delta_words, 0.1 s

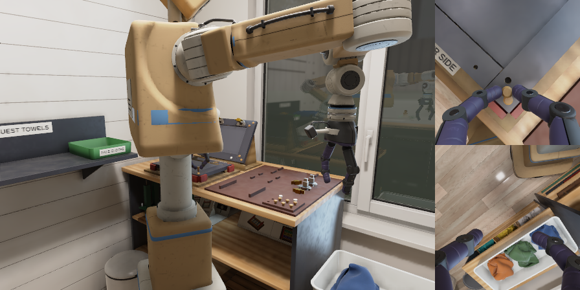R 281 218 651, 0 100 0, -17 0 99, 61, tips 0 -39 146, 0 38 147. L -94 367 1339, -4 92 38, 100 0 9, 11, tips 0 13 146, 0 -14 147. Base. Camera 1310, 0 19 98, 100 0 0

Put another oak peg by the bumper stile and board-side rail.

R right 0 close 1i500500500 L left 1 down 4 away 12 close 11t500496499i500505498 B500500500
